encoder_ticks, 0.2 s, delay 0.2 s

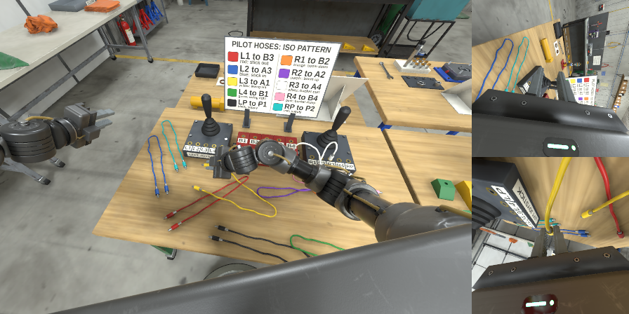R joints 37 18 -53 102 -48 -49 29, 543 15 97, 49 53 -70, -87 22 -44, 13. L joints 89 65 -102 116 -15 -28 -19, 635 301 304, 83 -35 -44, 20 -56 81, 27. Torso joints 804. Base. Head -10 53. Camera 123 -13 692, 59 -11 -80, -18 -98 0
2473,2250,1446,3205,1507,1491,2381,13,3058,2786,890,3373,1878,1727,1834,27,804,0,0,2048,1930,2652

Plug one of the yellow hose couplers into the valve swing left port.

2606,2300,1338,3218,1429,1505,2080,0,3058,2786,890,3373,1878,1727,1835,27,804,0,0,2048,1930,2652
